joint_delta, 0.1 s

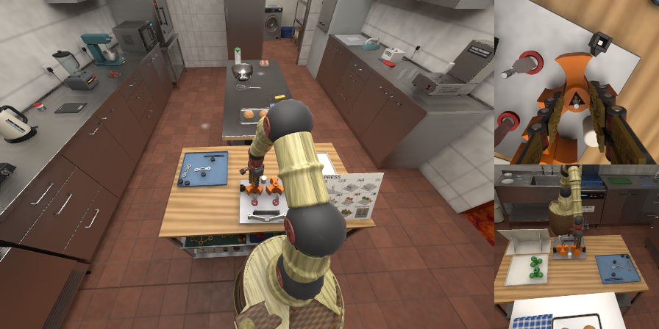R joints 13 15 38 98 1 28 72, 523 -111 932, 1 0 -100, 100 7 1, 34. Torso joints 306. Base. Camera 47 159 1792, 57 -26 -78, -42 -91 0

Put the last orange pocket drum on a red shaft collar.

R499502501499500499501515 B500500500
